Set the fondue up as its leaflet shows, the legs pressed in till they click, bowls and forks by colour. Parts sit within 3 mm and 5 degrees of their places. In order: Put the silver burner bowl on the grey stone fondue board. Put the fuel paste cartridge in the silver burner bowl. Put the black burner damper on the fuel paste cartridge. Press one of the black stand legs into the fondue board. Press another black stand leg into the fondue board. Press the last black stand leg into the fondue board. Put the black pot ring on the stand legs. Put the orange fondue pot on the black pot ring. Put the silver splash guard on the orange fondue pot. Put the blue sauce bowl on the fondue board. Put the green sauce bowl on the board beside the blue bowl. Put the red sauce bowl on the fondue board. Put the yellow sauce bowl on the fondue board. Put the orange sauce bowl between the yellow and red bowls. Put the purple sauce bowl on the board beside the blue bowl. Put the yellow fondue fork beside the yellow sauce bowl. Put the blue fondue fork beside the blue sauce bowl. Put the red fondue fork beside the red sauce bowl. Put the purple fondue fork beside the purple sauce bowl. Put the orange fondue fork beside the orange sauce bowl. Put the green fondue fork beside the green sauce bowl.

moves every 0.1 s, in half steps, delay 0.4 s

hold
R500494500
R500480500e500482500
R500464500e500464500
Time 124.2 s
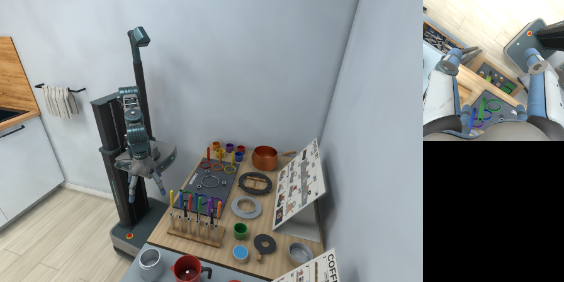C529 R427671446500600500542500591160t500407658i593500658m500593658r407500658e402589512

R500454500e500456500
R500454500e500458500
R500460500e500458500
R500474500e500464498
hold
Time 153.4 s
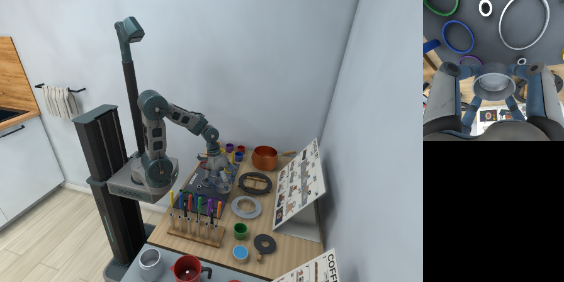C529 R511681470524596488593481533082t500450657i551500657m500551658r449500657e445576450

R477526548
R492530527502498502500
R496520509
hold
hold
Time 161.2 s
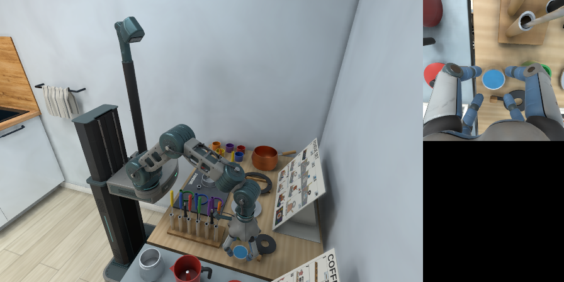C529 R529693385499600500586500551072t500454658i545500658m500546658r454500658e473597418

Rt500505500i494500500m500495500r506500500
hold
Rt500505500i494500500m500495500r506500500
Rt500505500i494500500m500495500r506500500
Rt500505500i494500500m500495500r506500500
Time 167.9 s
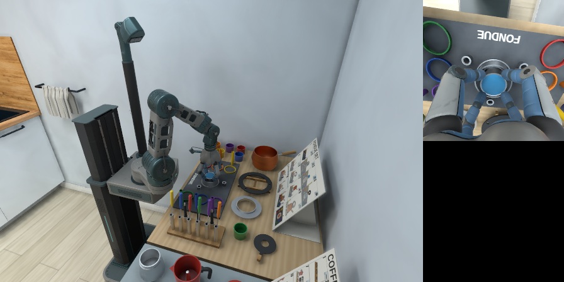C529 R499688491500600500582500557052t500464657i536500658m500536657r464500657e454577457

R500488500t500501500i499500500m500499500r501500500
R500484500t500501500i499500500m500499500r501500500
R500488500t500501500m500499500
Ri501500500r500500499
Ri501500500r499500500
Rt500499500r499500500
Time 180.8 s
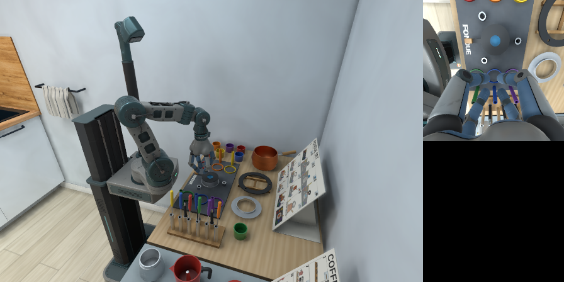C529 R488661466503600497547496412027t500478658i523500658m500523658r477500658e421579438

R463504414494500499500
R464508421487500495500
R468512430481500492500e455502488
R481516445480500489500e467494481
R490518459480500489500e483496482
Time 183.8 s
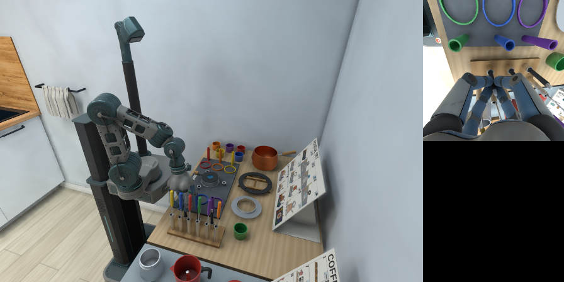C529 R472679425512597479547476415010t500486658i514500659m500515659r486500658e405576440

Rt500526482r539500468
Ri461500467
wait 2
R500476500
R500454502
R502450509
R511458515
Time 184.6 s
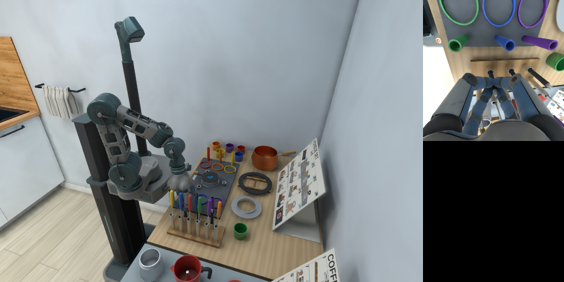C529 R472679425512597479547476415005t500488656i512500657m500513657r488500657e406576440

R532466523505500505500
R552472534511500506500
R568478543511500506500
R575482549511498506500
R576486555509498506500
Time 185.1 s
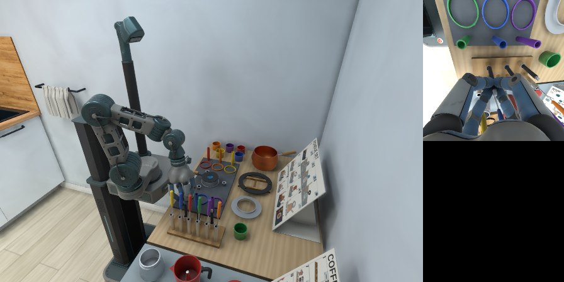C529 R474669427512597479547476415005t500488656i512500657m500512657r488500657e403576439

R572488563505498503500
R565492567504498501500
R559496570
R552500573
R547504576498498498500
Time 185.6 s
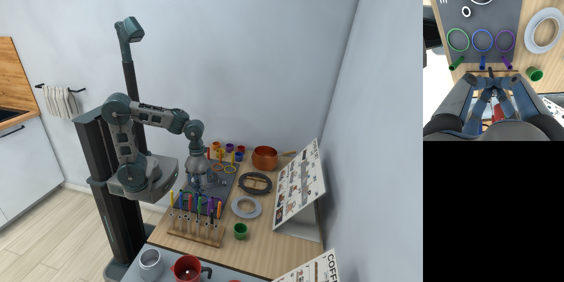C529 R493663440506599489549487414005t500488656i512500657m500512657r488500657e424576440

R540506582497498497500
R534510587495498497500
R530514590493498494500
R526518589491498494500t500525483e546514551
R519520582491498494500
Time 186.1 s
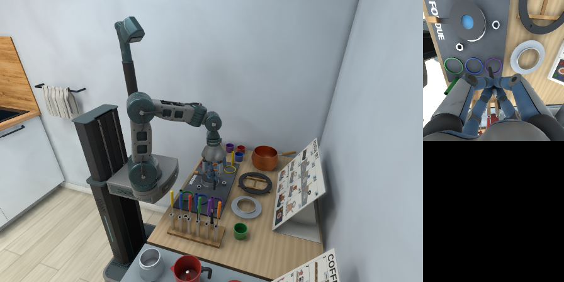C529 R507663460506599489550487414005t500488656i512500657m500512657r488500657e441576447

R516524567491498494500
R517528545495498495500
R513528523
R507516508
hold
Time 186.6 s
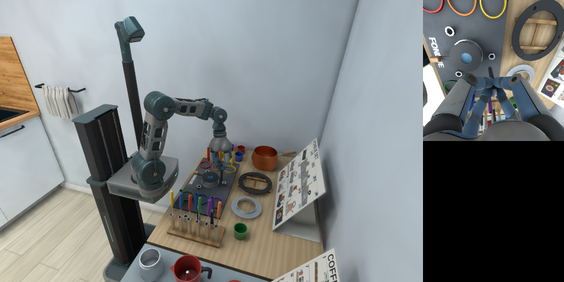C529 R514668483510598482551479416005t500488656i512500657m500512657r488500657e454580460

R500500500
hold
hold
hold
R500500498
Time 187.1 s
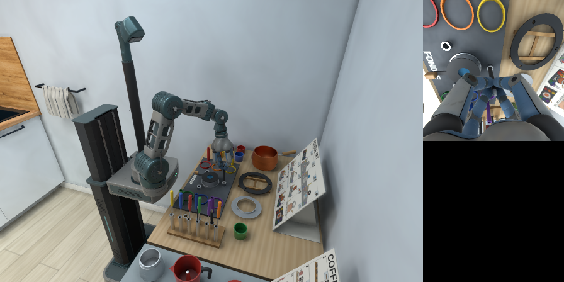C529 R517673488512597480551477417005t500488656i512500657m500512657r488500657e457581463

R502502492502500500500
R500504490504500501500
R501504488504500501500
R500506490
R501508494502500500500
R500510498t500524484i460500466m500461467
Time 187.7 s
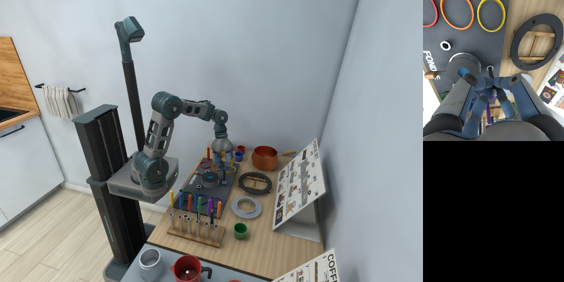C529 R517673487512598481551478417005t500488656i512500657m500512657r488500657e456581462

R500510498
R500510500
R500510500
R500510500
R500510500
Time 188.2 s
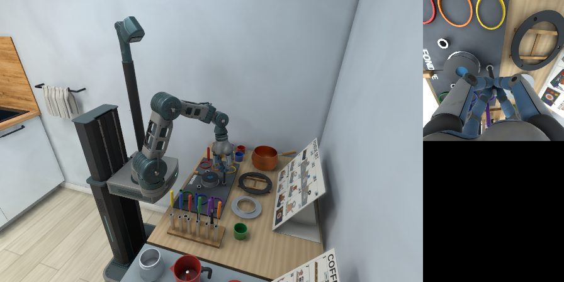C529 R517675485511598483551480416005t500488656i512500657m500512657r488500657e456581461

R500510500
R500510500
R500510500
R500510500
R498510500
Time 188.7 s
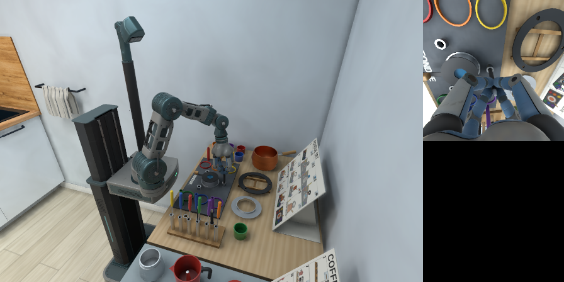C529 R517678485511598483551480416005t500488656i512500657m500512657r488500657e457582462

R498514500
R500516498
R500518498
R500500500t500526482i461500467m500462468
hold
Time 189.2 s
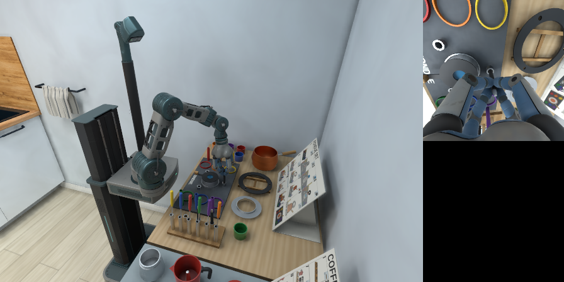C529 R517680485512598483551480416005t500488656i512500657m500512657r488500657e457582462

hold
hold
hold
hold
R500498500
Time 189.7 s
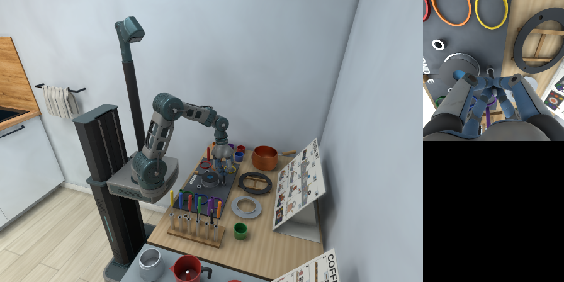C529 R517680485511598483551480416005t500488656i512500657m500512657r488500657e457582462

R500496500
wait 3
Rt500514492i478500486m500478486r522500486
Rt500501500i501500500m500501500r501500500
Rt500498500i502500500m500502500r498500500
Rt500496500i504500500m500504500r496500500
Rt500494499i506500499m500505499r494500499
Rt500493500i506500499m500505499r493500499
Rt500496501i504500500m500504500r496500500
hold
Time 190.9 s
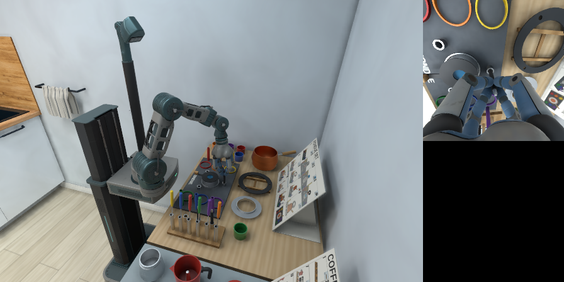C529 R517679485511598483551480416010t500486657i515500658m500515658r486500658e457582462

hold
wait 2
R498478500
R498456500t500499500i501500500m500501500r499500500
R499448496
R501452488502502502500
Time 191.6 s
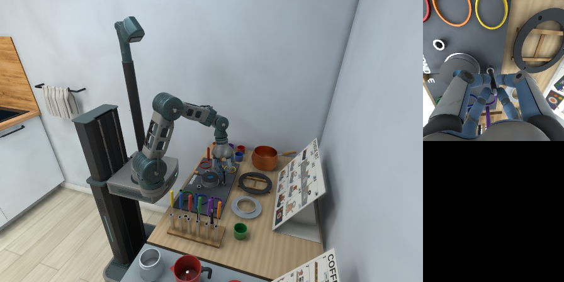C529 R517679485511598483551480416022t500480657i520500657m500521657r480500657e457582462

R499460469505502505500
R493470445509502508500
R486480423507502508500
R481488410503502505500
R478494403503502505500
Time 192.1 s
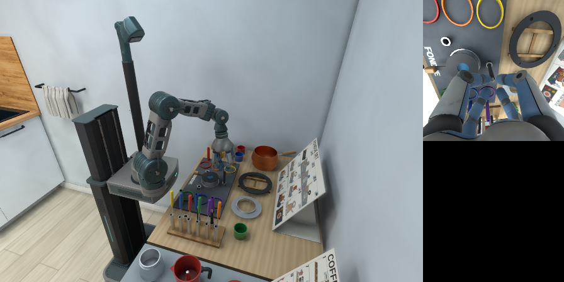C529 R517668483510598484551481416024t500479657i521500657m500521657r479500657e453579457

R477494399503504505500
R477494399501504504500
R476494401
R474494400502502502500
R475494398502504502500
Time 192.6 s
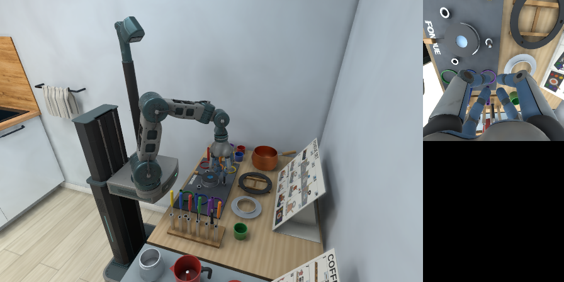C529 R512664461505599489550488414024t500479657i521500657m500521657r479500657e443577447

R476494401500504502500
R478496405496504501500
R482502424485502501500
R486508444478502499500
R493516466480502500500
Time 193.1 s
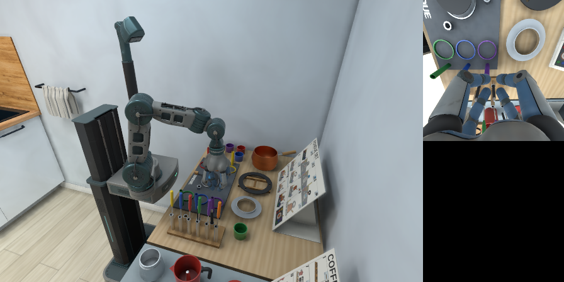C529 R506662433502600491548491413024t500479657i521500657m500521657r479500657e435577440

R496520481486500499500
R498516491492500500500
hold
hold
hold
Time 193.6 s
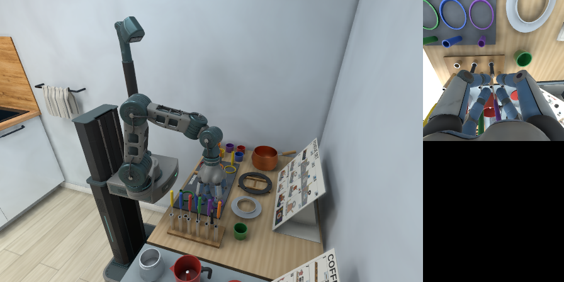C529 R501664417502598478546480413024t500479657i521500657m500521657r479500657e434577440

R502518500
R502536500
R500546500
R498548500
R500540500
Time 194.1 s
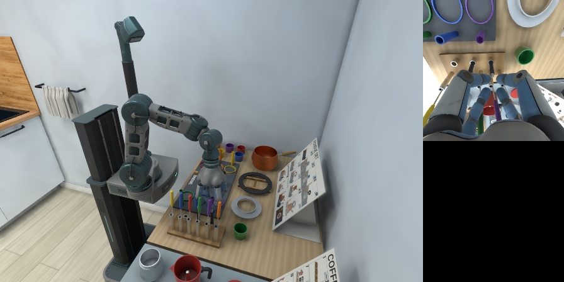C529 R501666416502597476546478414024t500479657i521500657m500521657r479500657e436577440

R500532500
R500518500
hold
hold
Rt500505500i495500500m500496500r504500500
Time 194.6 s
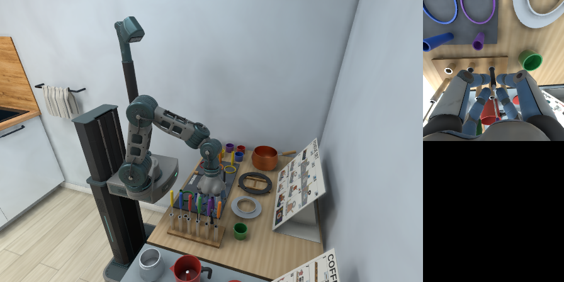C529 R502678416502597476546478414024t500479657i521500657m500521657r479500657e440578440

hold
Rt500505500i495500500m500496500r504500500
Rt500505500i495500500m500496500r504500500
Rt500505500i495500500m500496500r504500500
Rt500505500i495500500m500496500r504500500
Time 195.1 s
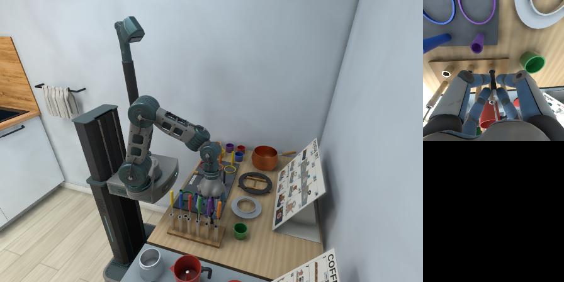C529 R501679416502597476546478414018t500482658i518500657m500519657r481500657e440578440

Rt500501500i497500500m500501500r505500500
Rt500502499i498500499m500498499r501500499
Rt500512493i482500489m500482490r516500490
Rt500522486i468500477m500467478r530500478
Rt500528480i460500467m500460469r539500469
hold
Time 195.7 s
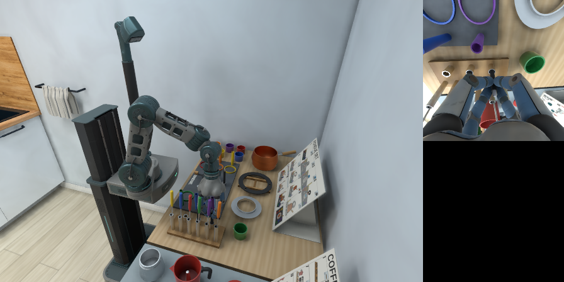C529 R501679416502597476546478414011t500487658i514500658m500517658r486500658e440578440

Rt500524483i464500471m500464472r535500473
Rt500519488i470500479m500470480r528500481
Rt500518489i471500480m500471481r527500482
R500494500m500471480
R500476500
R499456504
R496450509
R492452517502500500500t500521487i467500476m500467477r531500478
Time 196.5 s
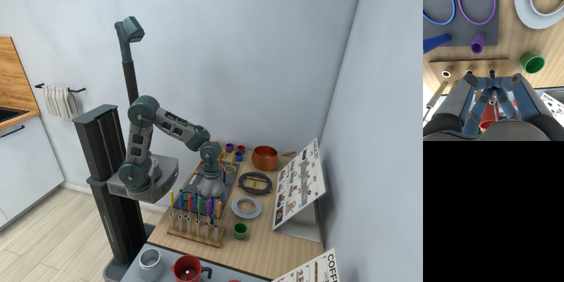C529 R501679416502597476546478414006t500489656i512500657m500514657r487500656e440578440

R486460538508500502500t500523485i464500472m500464473r534500474
R481468559514500501500t500526482i461500468m500461469r537500470
R477472577518500502500
R475472587518502502500
R477474597518502504500
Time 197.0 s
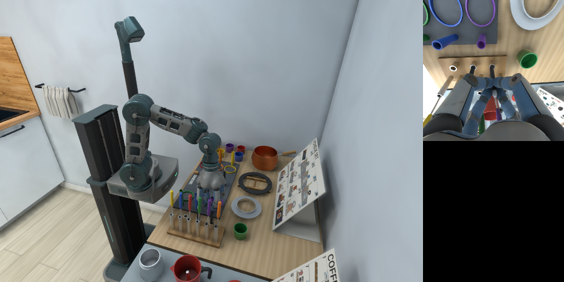C529 R500668419502597478546479414006t500489656i512500657m500514657r487500656e433576440

R478478602516500503500
R482484603512500503500
R484490603508502502500
R489494608e513500507
R493500609
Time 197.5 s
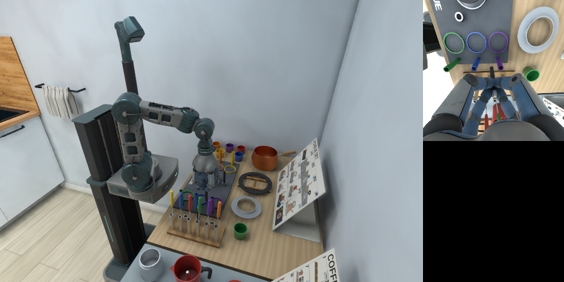C529 R494661442501600492545493411005t500489656i512500657m500514657r488500656e424575440

R492506611500500500500
R501512611496500499500
R505516610492500500500
R505520608490500500500
R508526604486500499500
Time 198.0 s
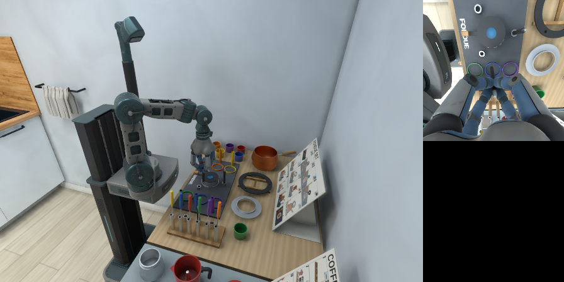C529 R490659470500600496545496411005t500489656i512500657m500514657r488500656e430576443

R509528598484502499500
R512530588482500498500
R511530574484500497500
R510534549492500498500
R507532526
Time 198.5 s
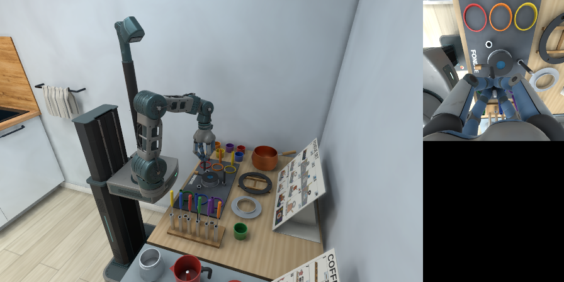C529 R492664499500599485544486411005t500489656i512500657m500514657r488500656e449578460

R504520509
hold
Rt500525483i461501468m500461468r537501470
hold
hold
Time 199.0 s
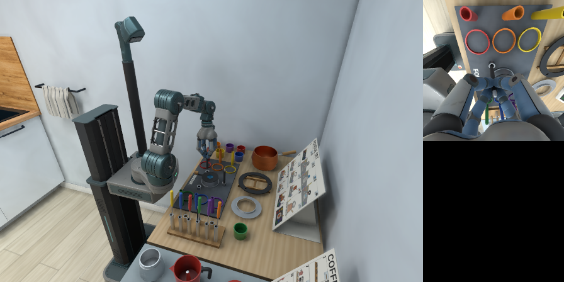C529 R495673513501597476544478413005t500489656i512500657m500514657r488500656e457582474

hold
R500500498
R499502494
R500502492502500498500
R498502491504500499500
R498502491504500499500
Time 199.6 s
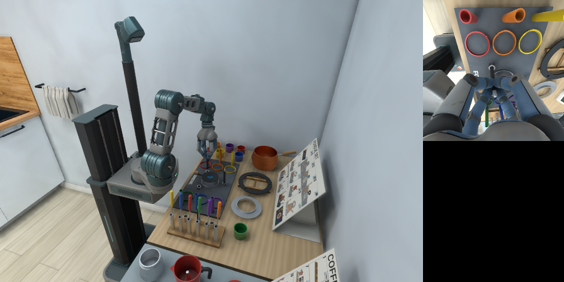C529 R495673513501597477544478413005t500489656i512500657m500514656r488500656e457582474

R498502491504500501500
R497504493504500501500
R499506496
R500510498
R500510500
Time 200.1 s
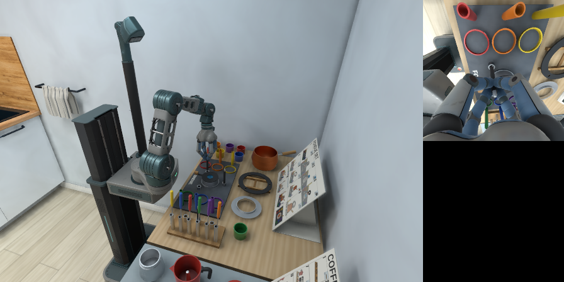C529 R494674511502598479544480412005t500489656i512500657m500514656r488500656e455581471

R500510500
R500510500
R500512500
R500512500
R500510498
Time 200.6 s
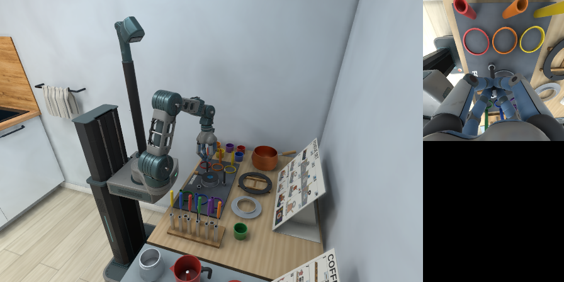C529 R494676510502598480544482412005t500489656i512500657m500514656r488500656e455581471

R500510500
R500510500
R500510500
R500512498
R500514498e497508503
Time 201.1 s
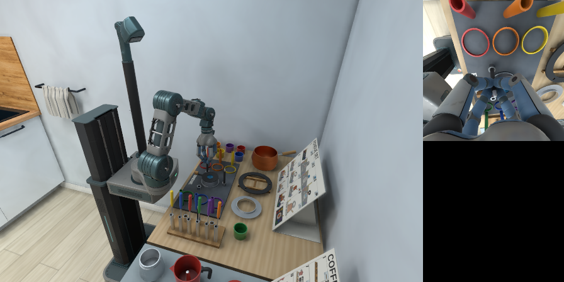C529 R494679510502598480544482412005t500489656i512500657m500514656r488500656e456582472

R500516498
R500500500
Rt500526482m500462469
hold
hold
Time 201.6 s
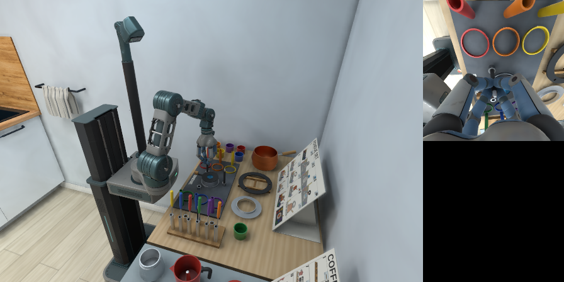C529 R494680510502598481544482412005t500490656i511500657m500514656r488500656e456583472

hold
hold
R500498500
R500496500
hold
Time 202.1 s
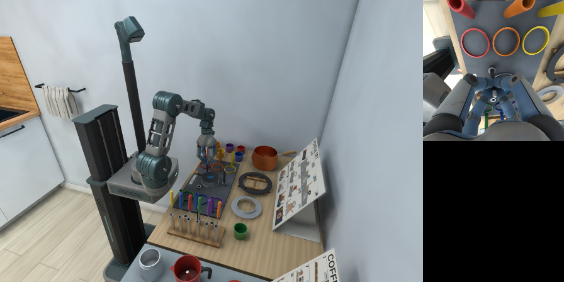C529 R494680510502598481544482412005t500490656i512500657m500514656r488500656e456583472

hold
hold
R500500500
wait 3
Rt500516490i475500483m500475484r524500484
R500496500t500503499i495500498m500495498r504500498
Rt500498500i502500500m500502500r498500500
R500496500t500496500i504500500m500504500r496500500
Rt500494499i506500499m500505499r495500499
Rt500493500i507500500m500506500r493500500
Ri505500500m500503500r496500501
Rt500497501m500501501
hold
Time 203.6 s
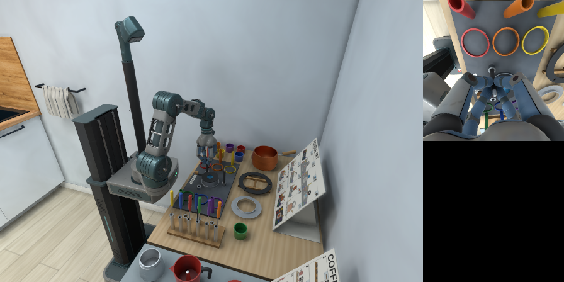C529 R494679510502598481544482412014t500485656i516500657m500518657r483500656e456582472

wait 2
R498476500
R498452498t500499500i501500500m500501500r499500500
R500446492502500500500
R501450484506500501500
R500452463512500503500
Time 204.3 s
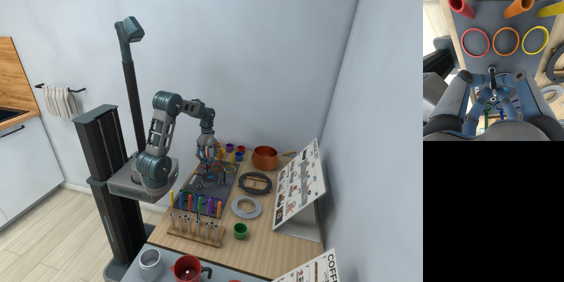C529 R494677510502598480544482412022t500479657i521500657m500521658r479500657e455582471

R499454438518500504500
R496462415518500504500
R493472400514498501500
R490478394510498500500
R489482391508498502500
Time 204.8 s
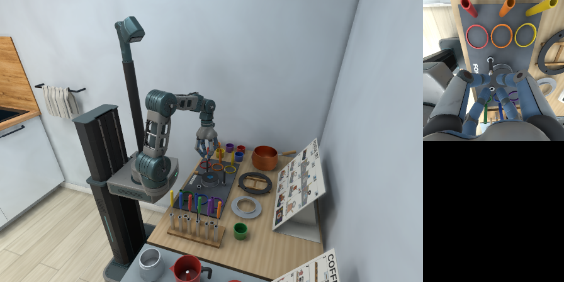C529 R494664503501599489544490411024t500478657i521500657m500522658r478500657e448578459

R491488392506500501500
R491492392504500501500
R491494392
R493498392
R493504392498498502500
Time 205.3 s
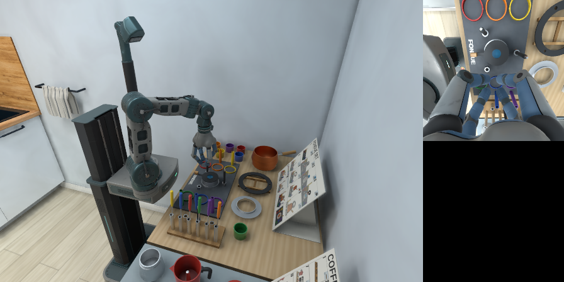C529 R492658475500600499545499411024t500478657i521500657m500522658r478500657e430576443

R493508392496498501500
R493512392493500503500
R494514394491500504500
R497516407485498511500
R498520424480500516500
